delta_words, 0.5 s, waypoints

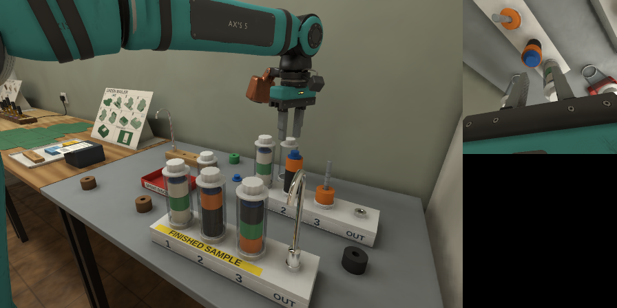R 149 173 568, 0 100 0, -86 0 -50, 39. Camera 396, 0 37 93, 100 1 0

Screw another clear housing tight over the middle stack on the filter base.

R left 184 down 7 away 31 ccw 27 open 13
